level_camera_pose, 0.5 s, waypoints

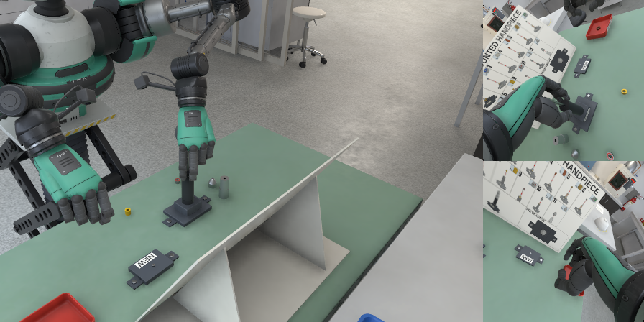R -222 504 568, 7 100 4, 76 -3 -64, 11, tips 17 28 106, 18 65 108, 7 43 74, -10 41 66, -21 39 59. L -84 541 776, -1 100 1, -19 -1 98, 20, tips 15 -28 124, 24 -62 126, 5 -64 125, -10 -43 56, -22 -42 51. Base. Camera 656, 3 55 84, 100 -6 0
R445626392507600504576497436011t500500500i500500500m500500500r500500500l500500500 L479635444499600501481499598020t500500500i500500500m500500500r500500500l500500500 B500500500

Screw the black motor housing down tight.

Rl501500498 L478635444500600500566500575005t499485496i498509497m500506498
